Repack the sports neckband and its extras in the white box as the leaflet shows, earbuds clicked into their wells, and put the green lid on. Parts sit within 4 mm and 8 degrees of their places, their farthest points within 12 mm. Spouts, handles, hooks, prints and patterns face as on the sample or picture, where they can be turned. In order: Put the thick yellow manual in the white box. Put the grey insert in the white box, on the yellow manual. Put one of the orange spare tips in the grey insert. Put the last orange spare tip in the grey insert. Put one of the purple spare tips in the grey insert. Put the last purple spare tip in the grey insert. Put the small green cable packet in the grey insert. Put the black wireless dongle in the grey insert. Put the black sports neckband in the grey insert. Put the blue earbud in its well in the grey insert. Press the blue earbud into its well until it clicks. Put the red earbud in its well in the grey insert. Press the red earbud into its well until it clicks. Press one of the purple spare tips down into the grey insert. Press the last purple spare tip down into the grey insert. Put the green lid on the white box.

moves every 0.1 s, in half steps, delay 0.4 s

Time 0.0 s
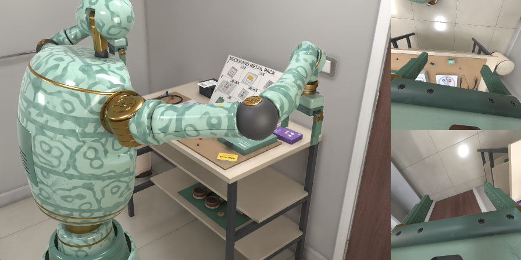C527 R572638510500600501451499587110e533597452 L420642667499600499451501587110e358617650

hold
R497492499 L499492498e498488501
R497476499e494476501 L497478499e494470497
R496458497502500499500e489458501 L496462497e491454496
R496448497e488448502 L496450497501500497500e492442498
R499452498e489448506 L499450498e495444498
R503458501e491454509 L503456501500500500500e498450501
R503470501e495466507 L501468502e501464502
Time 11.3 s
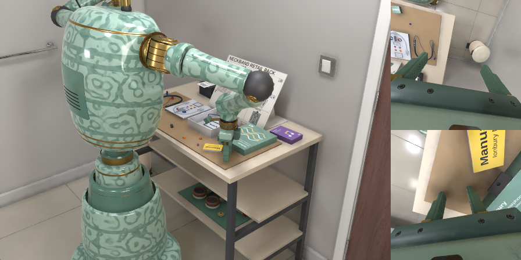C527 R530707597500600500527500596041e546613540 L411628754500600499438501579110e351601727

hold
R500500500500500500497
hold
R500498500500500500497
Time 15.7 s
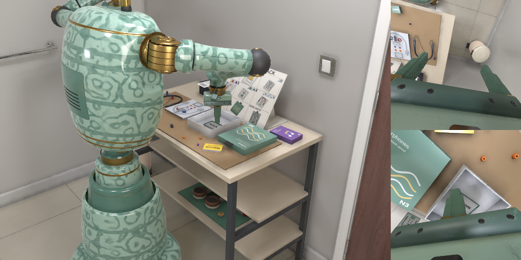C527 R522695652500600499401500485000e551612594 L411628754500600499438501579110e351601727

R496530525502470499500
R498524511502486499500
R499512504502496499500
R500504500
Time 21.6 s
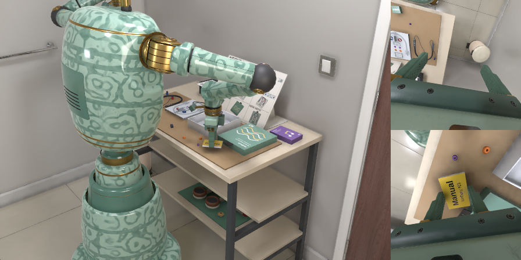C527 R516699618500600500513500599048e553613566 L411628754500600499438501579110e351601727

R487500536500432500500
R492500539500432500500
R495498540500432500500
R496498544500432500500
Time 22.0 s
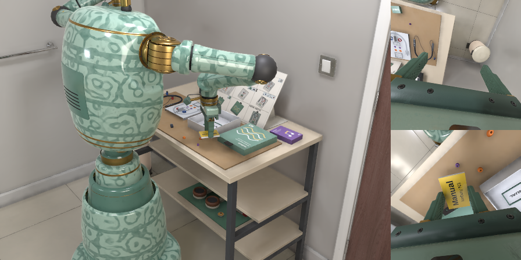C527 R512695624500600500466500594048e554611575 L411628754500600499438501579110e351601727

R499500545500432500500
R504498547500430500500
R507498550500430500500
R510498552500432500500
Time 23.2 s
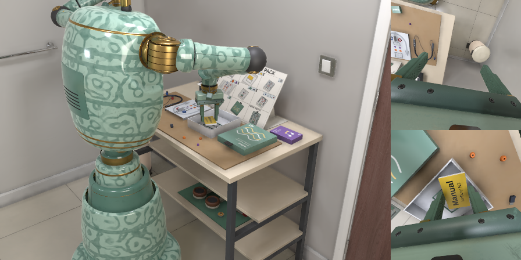C527 R516695656500600500405499468048e549612600 L411628754500600499438501579110e351601727

R505518509502488499500
R501508502
hold
hold
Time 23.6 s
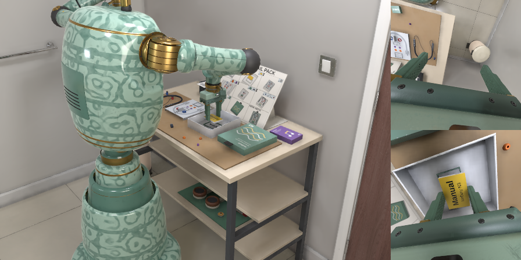C527 R520699666500600499422499438048e546616605 L411628754500600499438501579110e351601727

hold
hold
hold
R500502500
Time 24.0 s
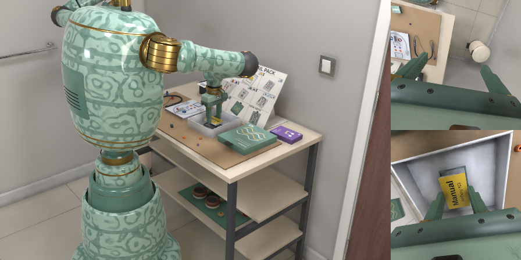C527 R520702667500600500425500434048e545618606 L411628754500600499438501579110e351601727

R501506497
R501510497
R501510496
R499508496
R499508498
R500510500
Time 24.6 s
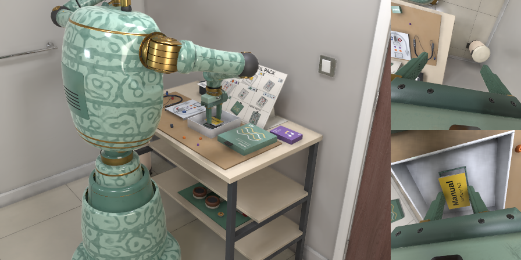C527 R520703667500600500425500434048e545619606 L411628754500600499438501579110e351601727

R499510498
R499510498
R500510500
R498508501
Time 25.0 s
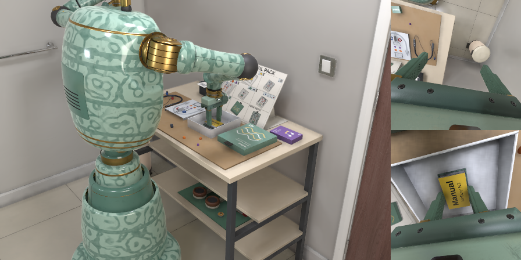C527 R520705666500600500425500434048e544621606 L411628754500600499438501579110e351601727

R500498500
hold
hold
hold
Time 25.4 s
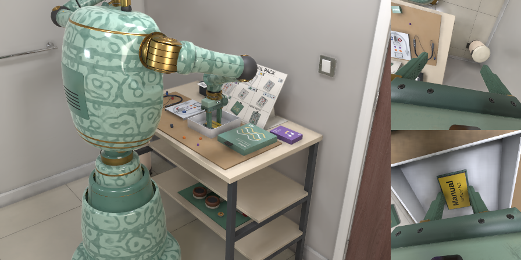C527 R521707666500600500425500434048e544622606 L411628754500600499438501579110e351601727

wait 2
R497500499500500500513 L499516498500500500478
R497496499 L497538499500500500460
R499486498 L495570498500500500462
R502470493500498500500 L494600496500500500471
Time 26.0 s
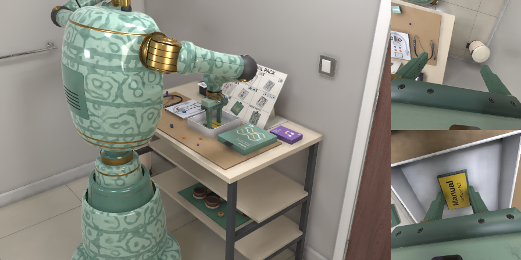C527 R521707666500600500425500434048e544622606 L411628754500600499438501579110e351601727

R506442475500490500500 L494622494
R514416450500480500500 L492632494502500499478
R523404416498468501500 L494634494
R529404395498462501500 L494624496
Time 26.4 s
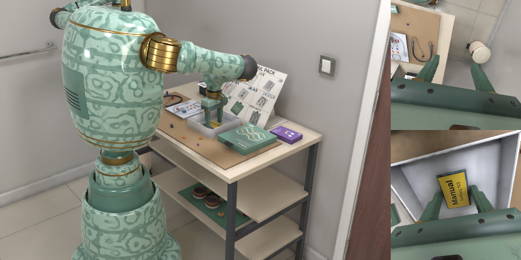C527 R520706666500600500425500434061e544621606 L411636754500600499438501579066e349603726

R518440426498472501500 L495576498e496530489
R505478473 Le498536488
L498502501e500534489
R500500500 L498500501e503534490
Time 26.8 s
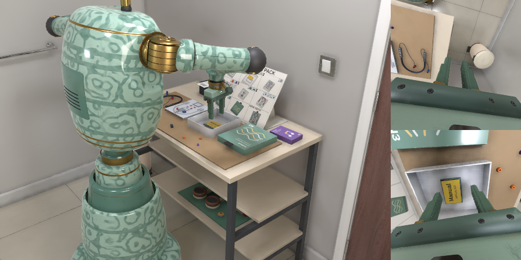C527 R524687653500600501438501421061e553607588 L410668752499600499438500579023e346612721

R506492481498494501500 L504510494500500500496e504532492
R520472429498474501500 L520542485e511528500
R527462391500460500500 L539564472
R527474391500460500500 L561550455e531494534
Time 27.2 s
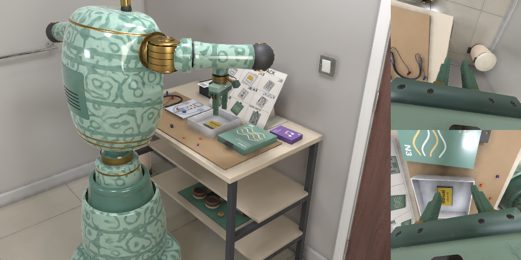C527 R525682647500600500446500416061e554605585 L409674752500600499438500579023e346619718

R523490407498466501500 L575528448501498497500e544484546
R517498433498474501500 L575518453e551480550
R511500460498484501500 L567514455500498500500e550516533
R507500476498490501500 L564510459500498500500
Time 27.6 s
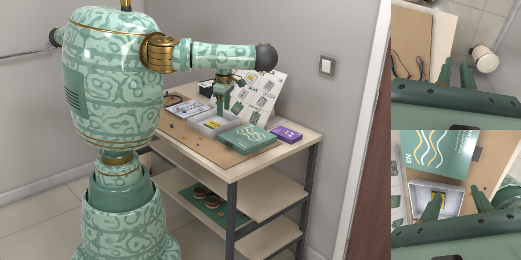C527 R529677634500600500460500408061e555602570 L414682749499600499439501579019e349622720

R502500482500494500500 L571510454499498498500
L588514442499498498500
L607518431
L617520427e624588491
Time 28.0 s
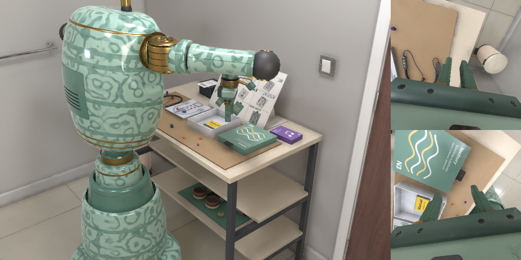C527 R533676619500600500480500402061e552602552 L431688737499600500438500578019e361625729

R502498499 L618520427500498500500e628574483
L617518427e626556477
L609518430501498497500e617542472
L591518440e595532469
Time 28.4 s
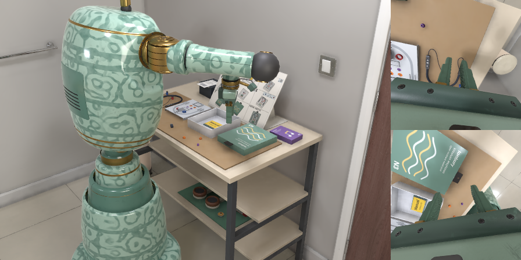C527 R533676617500600500482500402061e552602550 L448691726500600499437500578019e376640729

R498500501 L568516457e570522469
L538510474
L513506489
L503504497
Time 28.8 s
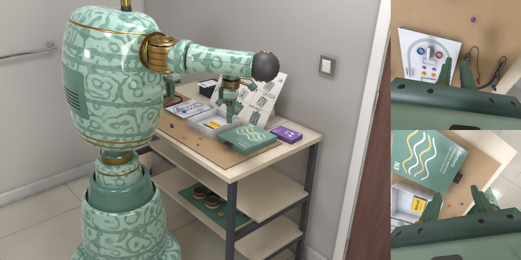C527 R533676617500600500481500402061e552602550 L473695710499600500437499577019e404653725

L500502500
hold
hold
hold
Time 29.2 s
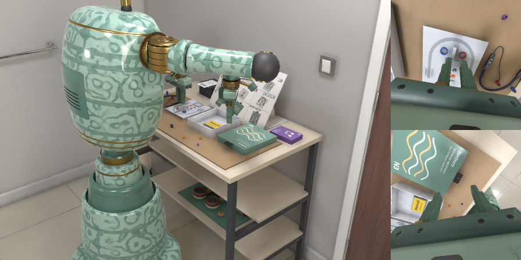C527 R533676617500600500481500402061e552602550 L483697704500600500437499577019e414656720

hold
L499500496
L500504494
L502514493500502500500
L502522493
L501526496
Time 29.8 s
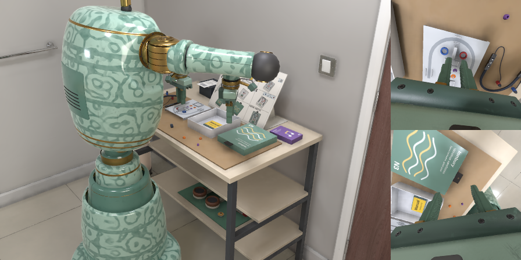C527 R533676617500600500481500402061e552602550 L483698704500600500436500577019e414656720

L499524498
L498516501
L500506500500500500496
hold
